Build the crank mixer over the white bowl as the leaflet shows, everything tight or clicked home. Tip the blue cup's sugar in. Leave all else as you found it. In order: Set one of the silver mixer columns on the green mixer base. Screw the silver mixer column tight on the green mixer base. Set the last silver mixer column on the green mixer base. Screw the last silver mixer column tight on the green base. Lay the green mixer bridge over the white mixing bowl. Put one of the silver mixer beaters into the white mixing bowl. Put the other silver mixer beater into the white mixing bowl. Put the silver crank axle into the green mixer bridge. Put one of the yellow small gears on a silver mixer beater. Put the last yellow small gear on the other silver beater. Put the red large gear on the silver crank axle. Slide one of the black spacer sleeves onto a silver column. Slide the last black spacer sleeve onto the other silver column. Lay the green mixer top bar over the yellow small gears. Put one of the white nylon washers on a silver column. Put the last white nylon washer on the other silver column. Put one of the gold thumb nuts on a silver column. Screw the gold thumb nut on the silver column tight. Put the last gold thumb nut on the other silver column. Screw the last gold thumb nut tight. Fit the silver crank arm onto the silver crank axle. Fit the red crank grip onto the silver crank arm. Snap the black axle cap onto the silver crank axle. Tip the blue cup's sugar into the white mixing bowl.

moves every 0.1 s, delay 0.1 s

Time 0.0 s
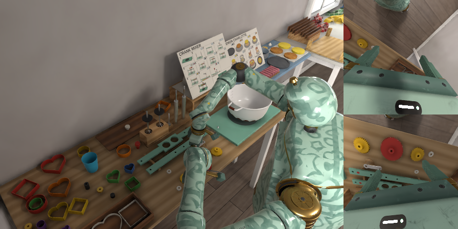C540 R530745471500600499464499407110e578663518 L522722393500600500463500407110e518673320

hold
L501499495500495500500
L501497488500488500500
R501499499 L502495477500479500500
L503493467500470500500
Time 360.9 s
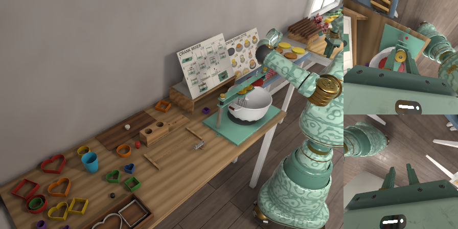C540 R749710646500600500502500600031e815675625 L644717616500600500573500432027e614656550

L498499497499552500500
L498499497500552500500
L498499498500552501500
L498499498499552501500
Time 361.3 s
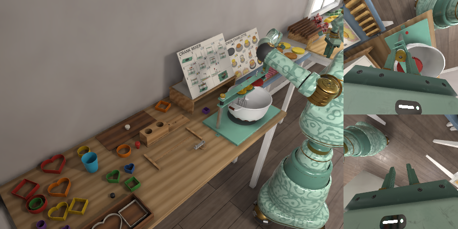C540 R749710646500600500502500600031e815675625 L644717616500600501501501400027e614654550

L498499498499553501500
L498499498500552500500
L498499499500552500500
L498499499500552501500
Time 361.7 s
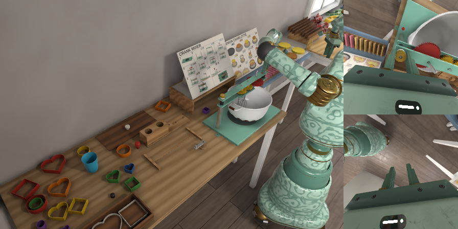C540 R749710646500600500502500600031e815675625 L644718616501600500436501423027e615652550

L498499499500549501500
L499499499500530501500
L499499499500511501500
hold
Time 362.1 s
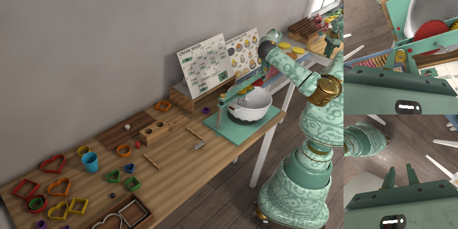C540 R749710646500600500502500600031e815675625 L644718616500600500402500480027e615651550

hold
L499499500500499500517
hold
hold
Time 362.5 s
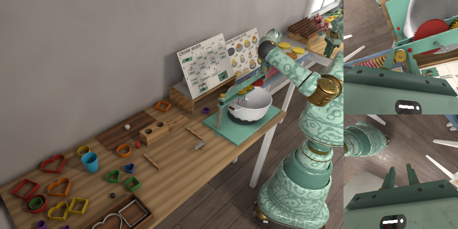C540 R749709646500600500502500600031e815675625 L644717616501600500402501480044e615651550

L500500499500500501500
L501500499500497501500
L501500499500478500500e498506501
L500500500500457500500
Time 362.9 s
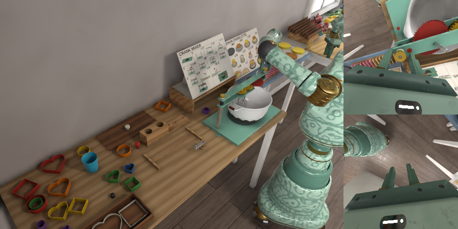C540 R749709646500600500502500600031e815675625 L644717616500600500404500473044e615651550

L499500500500449500500
L500500499500448500500
L501500499500448500500
L500500500501448500500
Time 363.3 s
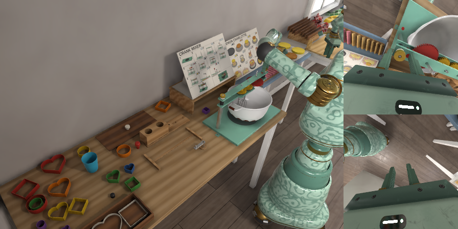C540 R749709646500600500502500600031e815675625 L644718615500600500442500419044e614653550

L500499500501447500500
L500499499500448500500
L500500499500448500500
L501500500500448500500
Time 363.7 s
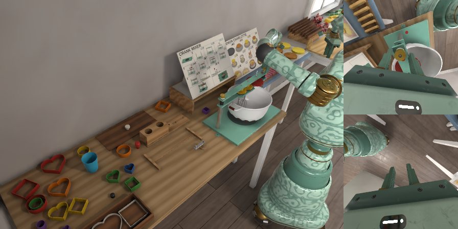C540 R749709646500600500502500600031e815675625 L643718615500600500527500404044e614654550

L501500500500447500500
L500500500500447501500
L500500500500448501500
L500499499501448500500
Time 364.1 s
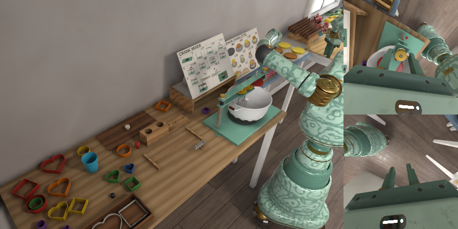C540 R749709646500600500502500600031e815675625 L644718616500600500589500454044e614656550

L500499499501448500500e496510499
L500500499500448500500
L500500500500447500500
L500499500500448500500
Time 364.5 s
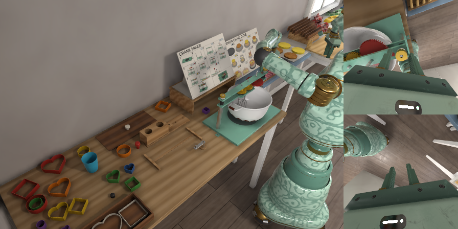C540 R749709646500600500502500600031e815675625 L644718615500600500598500522044e612660550

L500500500500448500500
L500500499500448500500
L500499499500447501500
L500500500500447501500
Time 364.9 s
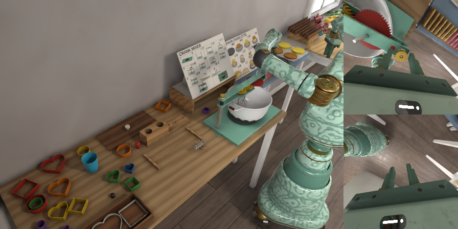C540 R749709646500600500502500600031e815675625 L643718615500600500542500591044e612663550

L501500500500448500500
L501500499500448500500
L500500499500448500500
L500499500500448500500
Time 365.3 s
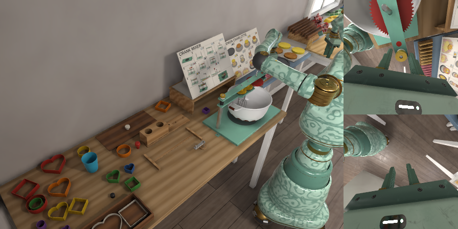C540 R749709646500600500502500600031e815675625 L644718615500600500464500593044e612666551

L500499500500447500500
L500500500500451500460
L500500499500470500460
L500500499500490501472
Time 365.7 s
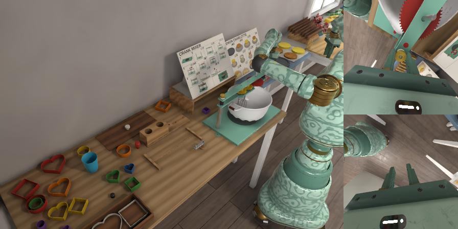C540 R749709646500600500502500600031e815675625 L644718616500600500413500550027e612670551

hold
L500500499500504500500
L500500499500523500500e500500500
L500500499500543500500
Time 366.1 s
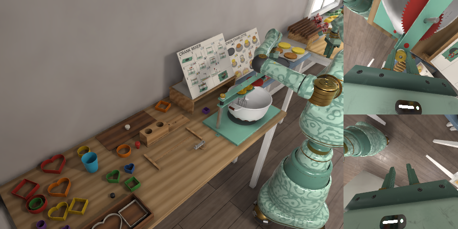C540 R749709646500600500502500600031e815675625 L644718616500600500412500548027e612670551

L500500499500551500500
L500500499500552500500
L500500499500553500500
L500500499500553500500
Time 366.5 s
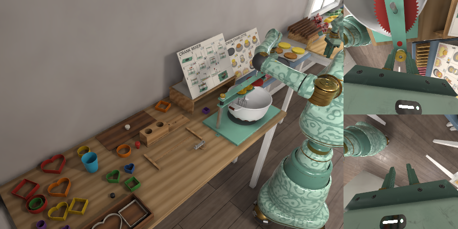C540 R749710646500600500502500600031e815674625 L644718616500600500461500592027e612667551

L501500499499553500500
L501500498499552500500
L500500498500552500500
L500500498499553500500
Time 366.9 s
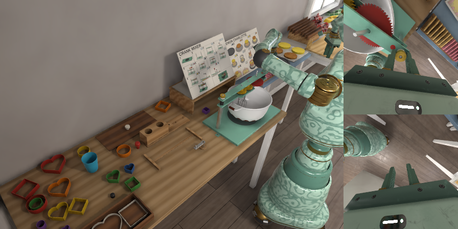C540 R749710646500600500502500600031e815674625 L644718616500600500548500588027e612662550

L500500498499553500500
L500500497499553500500
L500500497499552500500e500497499
L500500497499553500500
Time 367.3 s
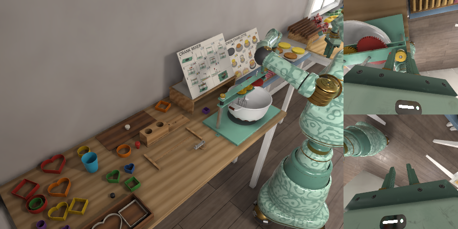C540 R749710646500600500502500600031e815674625 L644718616500600501597500525027e613659550

L500499497499553500500
L499499497499553500500
L499499497499552500500
L499499497499552501500
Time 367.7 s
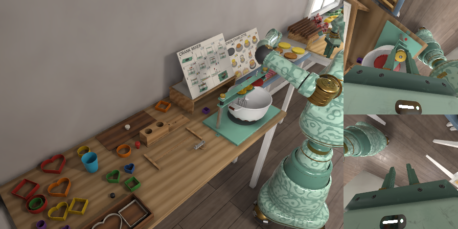C540 R749710646500600500502500600031e815675625 L644718616500600500590500456027e613657550

L499499497500552501500
L499499498500553500500
L499499498499553500500
L498499498499553501500
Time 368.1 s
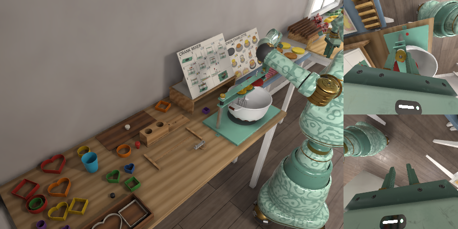C540 R749710646500600500502500600031e815675625 L644718616500600500521500402027e614655550

L498499498500552501500
L498499498500552500500
L498499498499552500500
L499499498500553501500
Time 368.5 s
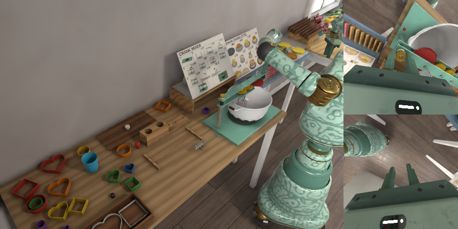C540 R749710646500600500502500600031e815675625 L644718616500600500453501412027e615653550

L499499499500552501500
L499499499499548500500
L499499499499530500500
L499499499500510501500
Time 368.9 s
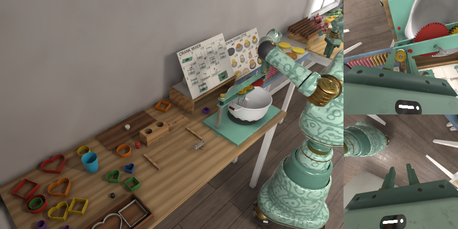C540 R749709646500600500502500600031e815675625 L644718616500600500404500471027e615651550

hold
hold
L499499499500500500517
hold
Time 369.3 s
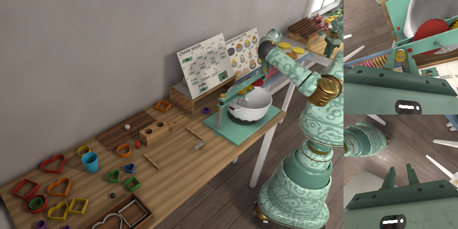C540 R749710646500600500502500600031e815675625 L644718616500600500402500480029e615651550

hold
hold
L501500500500496501500
L500500500500478501500e499506502
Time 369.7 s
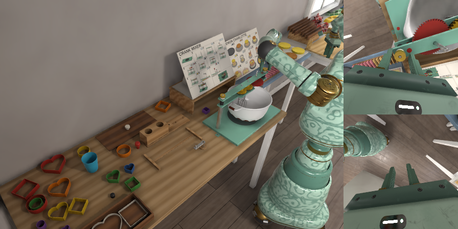C540 R749709646500600500502500600031e815675625 L644718616500600500402500480044e615651550

L500500499500458500500
L500500499500449500500
L500500499500448500500
L500500500501447500500
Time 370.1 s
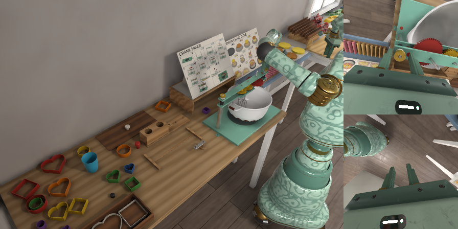C540 R749709646500600500502500600031e815674625 L644718615500600500426500433044e615653550

L500500500501447500500
L501500500500448500500
L501500499500448500500
L500499499500448500500
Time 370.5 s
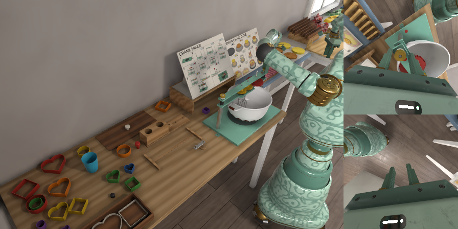C540 R749709646500600500502500600031e815674625 L644718616500600500498500400044e614654550

L500499500500448500500
L500500500501448500500
L500500500501448500500
L500500499500447500500
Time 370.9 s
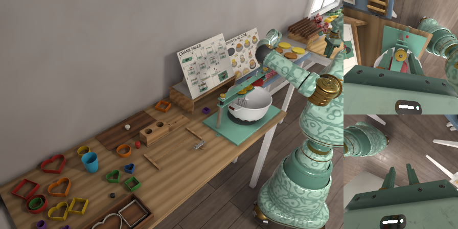C540 R749709646500600500502500600031e815674625 L644718616500600500577500436044e613656550

L500499499500447500500
L500499500500448500500
L500500500500448501500
L501500499500448501500
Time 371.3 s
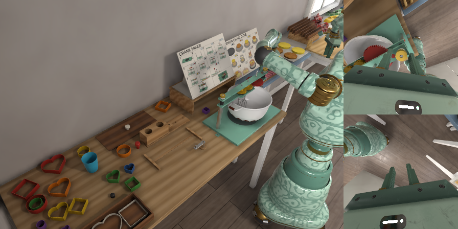C540 R749709646500600500502500600031e815674625 L643718616500600500599500512044e613658550

L501500499500447500500
L500500500500447500500
L500499500500447500500
L500499500500448500500e498511500
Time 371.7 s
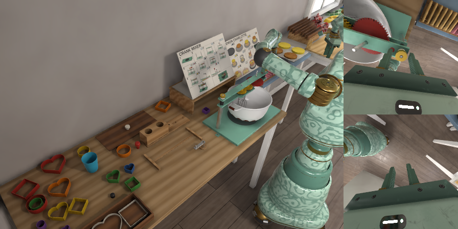C540 R749709646500600500502500600031e815674625 L644718616500600500560500580044e612661550

L500500499500448500500
L500500499500448501500
L500499499500447501500
L501500500500448500500
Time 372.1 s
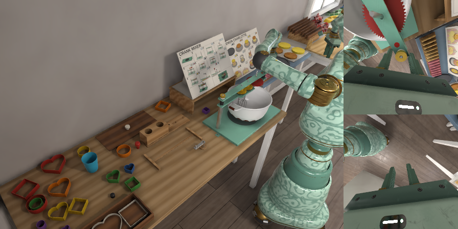C540 R749709646500600500502500600031e815675625 L644718616500600500484500599044e612665551

L500500500500448500500
L500500500501447500500
L500500499501451500460
L500500499500470500460
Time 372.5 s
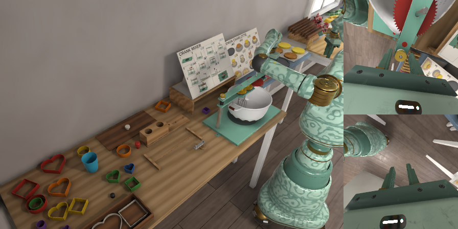C540 R749709646500600500502500600031e815675625 L644718616500600500423500564044e612669551

L500500499499490500473
hold
L500500500500504500500
L500500500500523500500
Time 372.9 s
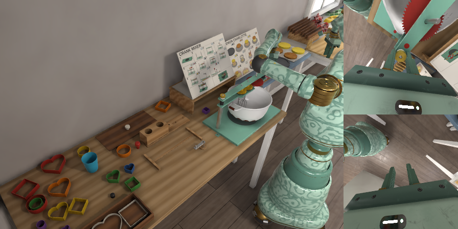C540 R749709646500600500502500600031e815675625 L644718616500600500409500542027e612670551

L500500499500543500500
L500500499500551500500
L500500499500552500500
L501500499500552500500
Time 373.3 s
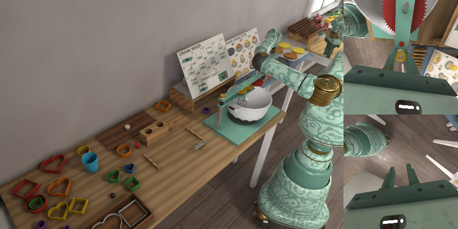C540 R749710646500600500502500600031e815675625 L643718616500600500452500588027e612667551

L501499499500553500500
L501499499500552500500e501493500
L501499498500552500500
L501499498500552500500
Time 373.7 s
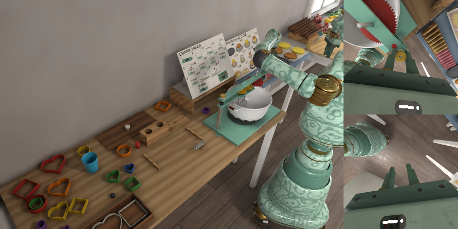C540 R749710646500600500502500600031e815675625 L643718616500600500520500598027e612663550

L501499498499553500500
L500499498500553500500
L500499497500553500500
L500499497500552501500
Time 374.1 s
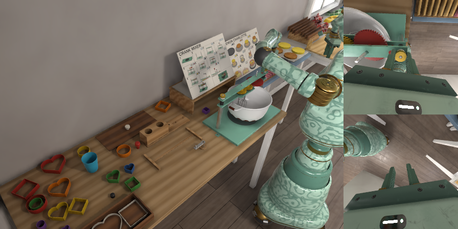C540 R749710646500600500502500600031e815675625 L644718616500600500590500544027e613660550

L500499497500552501500
L500499497499553500500e501497500
L499499497499552500500
L499499497499552500500
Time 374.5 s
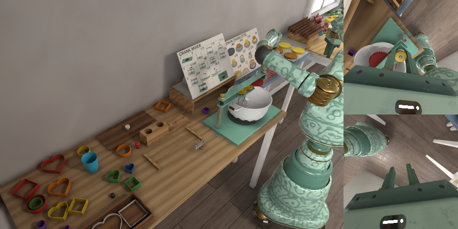C540 R749710646500600499502501600031e815675625 L644718616500600501594500466027e613657550

L499499497499552501500
L499499497499553501500
L499499497499553500500
L498499498500552500500
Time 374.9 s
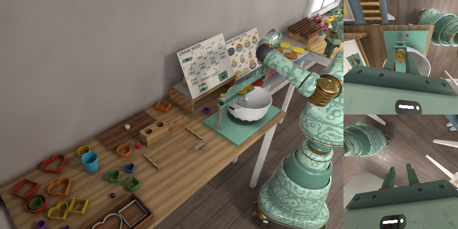C540 R749710646500600500502500600031e815675625 L644718616500600500549500413027e614655550

L498499498500552500500
L498499498500553500500
L498499498500552501500
L498499498500552501500
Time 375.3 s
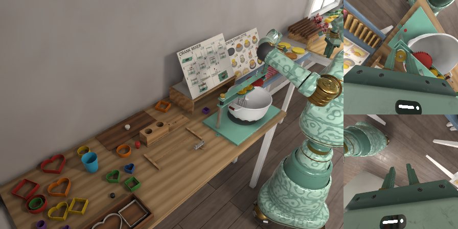C540 R749710646500600500502500600031e815675625 L644718616500600500471501404027e614653550

L498499499499553501500
L499499499500553501500
L499499499500549500500
L499499499500530500500
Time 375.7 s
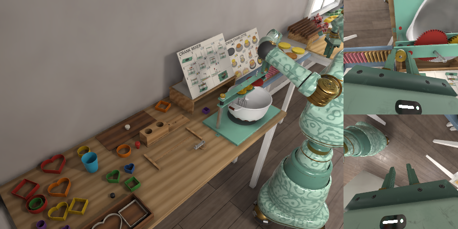C540 R749709646500600500502500600031e815675625 L644718616500600500411500455027e615652550

hold
hold
L499499499500500501500
L499499499500500501517
hold
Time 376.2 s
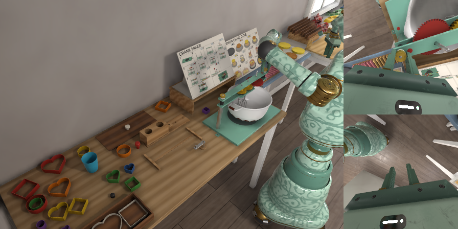C540 R749710646500600500502500600031e815675625 L644718616500600500402500480027e615651550

hold
hold
L501499500500496500500
L501500500500478500500
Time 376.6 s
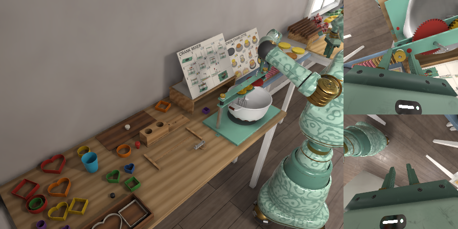C540 R749709646500600500502500600031e815675625 L643718615500600500402500480044e615651550

L500501499500458500500e498506501
L500500499500449500500
L500500500500447500500
L500500500500447500500
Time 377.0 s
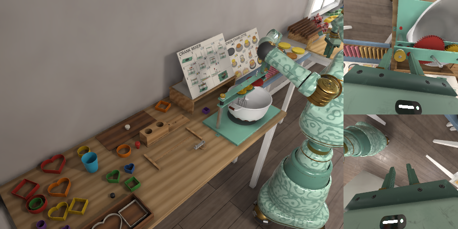C540 R749709646500600500502500600031e815675625 L644718615500600500426500433044e615652550

L500499499501448500500
L500499499501448500500
L500500500500447500500
L500500500500447500500
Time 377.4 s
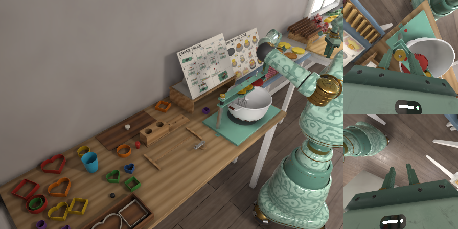C540 R749709646500600500502500600031e815675625 L644718615500600500497500400044e614654550

L501500500500448500500
L500500499500448500500
L500499499500447501500
L500499500501448501500e497508499
